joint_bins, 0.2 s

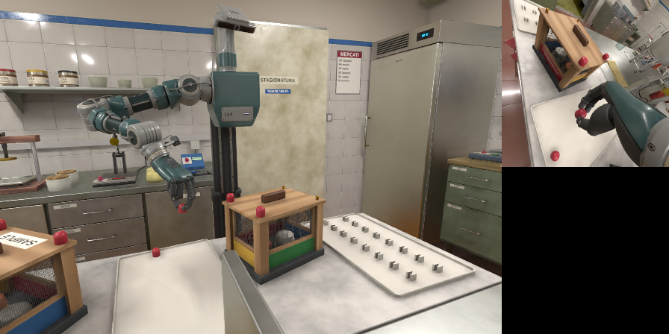R joints 17 76 -36 117 78 -44 -14, 436 -248 164, 0 0 -100, 71 71 0, 14, tips 15 31 124, 24 60 126, 7 60 125, -10 43 56, -22 42 51. Torso joints 889. Base. Camera 1166 -285 406, -93 31 -19, 32 95 -2

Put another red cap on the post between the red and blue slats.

143 115 129 147 107 103 160 1 128 128 128 128 128 128 128 128 128 128 128 128 128 128 128 128 128 128 128
